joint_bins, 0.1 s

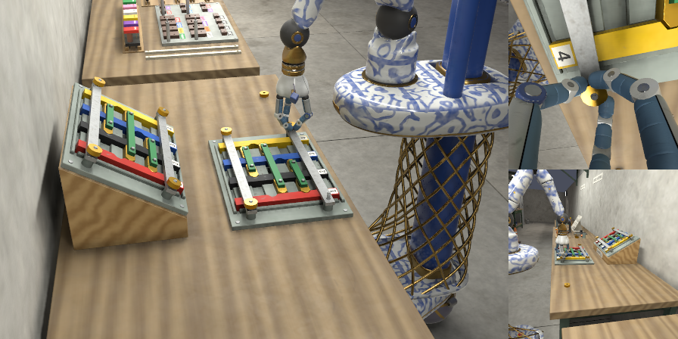R joints -36 25 -19 133 22 24 39, 376 112 53, 1 2 -100, 76 -65 0, 19, tips 0 -15 144, 14 -5 142, -5 21 144. Torso joints 584. Base. Camera 741 1558 784, -15 -85 -51, -98 18 0

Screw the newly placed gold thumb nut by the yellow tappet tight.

128 128 128 128 128 128 128 8 128 128 128 128 128 128 128 128 128 128 128 128 128
